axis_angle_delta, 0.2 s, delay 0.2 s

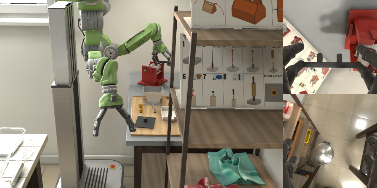R 238 -772 214, 13 -48 -87, -96 -29 2, 126, tips 18 -74 147, 18 74 147, -18 74 147, -18 -74 147. L 495 196 182, 32 19 -93, -81 56 -16, 92, tips 18 54 147, 18 -54 147, -18 -56 146, -18 56 146. Base. Camera 337 -1911 869, 0 92 -40, 100 0 2

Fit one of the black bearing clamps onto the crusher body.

right position: -0.1 0.0 0.0; rotation: 0.53 -0.84 0.12 0.1; index: 0.0 0.0 0.0; middle: 0.0 0.0 0.0; ring: 0.0 0.0 0.0
left position: -8.5 3.1 0.7; rotation: 0.94 -0.31 0.13 28.5; gripper: 9.2; thumb: 0.0 0.0 0.0; index: 0.0 -0.1 0.0; middle: 0.0 1.1 0.1; ring: 0.0 -1.1 0.1
base: 0.0 0.0 0.0
